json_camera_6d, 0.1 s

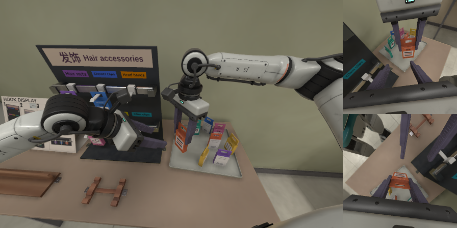R 42 81 437, -6 81 58, -56 -51 66, 57. L -55 83 415, 54 32 78, 61 49 -62, 74. Base. Head -18 38. Camera 577, 0 -79 -62
{"right": {"position": [0.042, 0.081, 0.437], "rotation": [-0.827, 0.283, -0.486, -0.559, -0.505, 0.657], "gripper": 0.057}, "left": {"position": [-0.055, 0.083, 0.415], "rotation": [0.580, -0.811, -0.070, 0.611, 0.491, -0.622], "gripper": 0.074}, "base": [0.000, 0.000, 0.000], "head": [-0.314, 0.664]}

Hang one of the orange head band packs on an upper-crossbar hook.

{"right": {"position": [0.033, 0.079, 0.438], "rotation": [-0.850, 0.254, -0.463, -0.523, -0.524, 0.672], "gripper": 0.053}, "left": {"position": [-0.020, 0.091, 0.413], "rotation": [0.644, -0.760, -0.083, 0.532, 0.523, -0.666], "gripper": 0.074}, "base": [0.000, 0.000, 0.000], "head": [-0.313, 0.664]}
